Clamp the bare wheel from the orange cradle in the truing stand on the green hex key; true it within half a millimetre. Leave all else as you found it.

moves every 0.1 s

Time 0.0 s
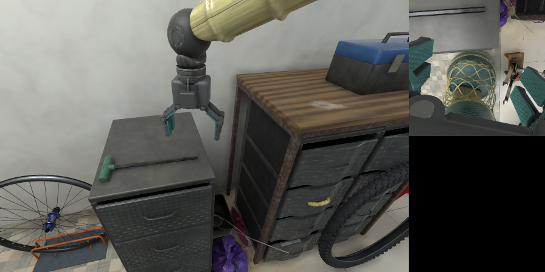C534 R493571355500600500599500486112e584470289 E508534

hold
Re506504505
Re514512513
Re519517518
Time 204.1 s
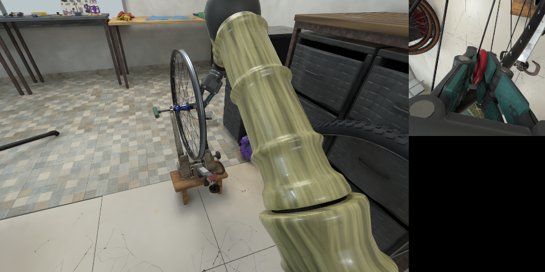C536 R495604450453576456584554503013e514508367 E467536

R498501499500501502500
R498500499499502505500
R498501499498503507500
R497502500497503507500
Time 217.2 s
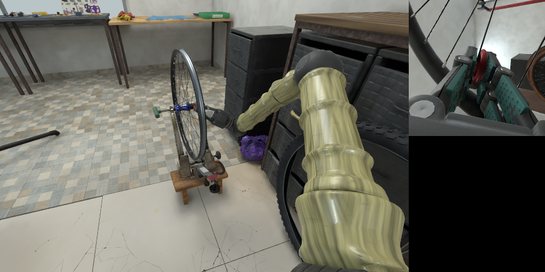C536 R494606449412453493461580455012e577542382 E467536

R500498500506493482500
R500498500506493482500e488477495
R500498500505493482500
R500498500505493482500
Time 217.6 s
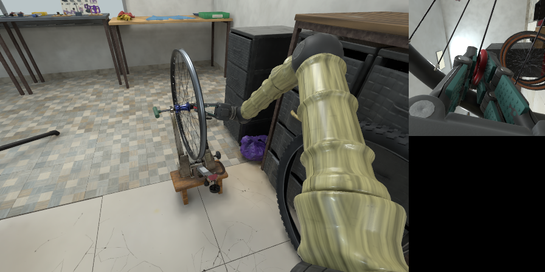C536 R494606449404478481488590459012e572532380 E467536

R499498500506493482500
R499498500506493483500
R499499499505493483500
R499499499505493482500
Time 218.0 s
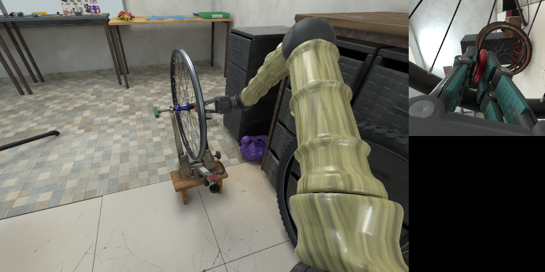C536 R495605449404504471514593466012e563523378 E467536

R499498500505493482500e475481494
R499498500506493482500
R499499499506493482500
R498498499506493482500
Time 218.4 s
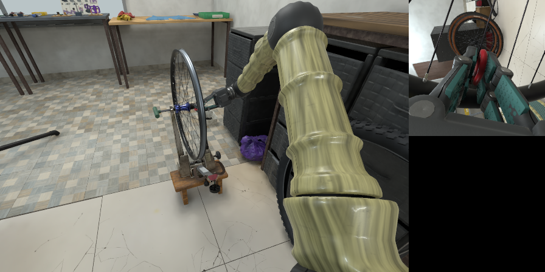C536 R495605450412530462540588476012e552516375 E467536

R498498500505493482500
R498498499505493482500e470487493
R498499499505493482500
R498499499506493483500
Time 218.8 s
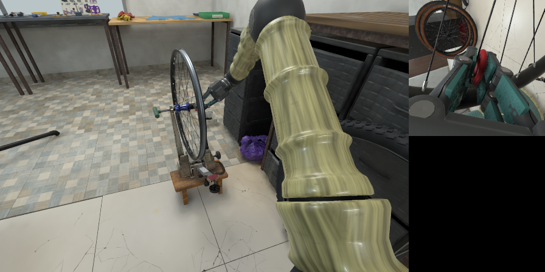C536 R495604450427553457563576488012e539510373 E467536

R498499499506493482500
R497499499505493482500e457493490
R497500499505494482500e450496489
R497501498505494484500e448500489
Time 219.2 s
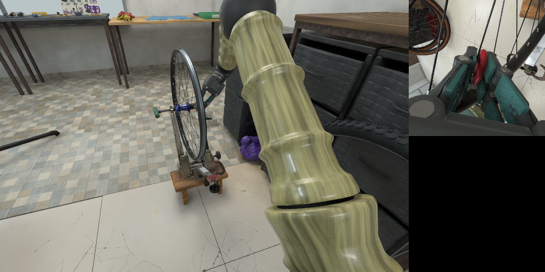C536 R495604450447572456581559500012e522508369 E467536

R497500499504496489500
hold
hold
R498501498500500500500
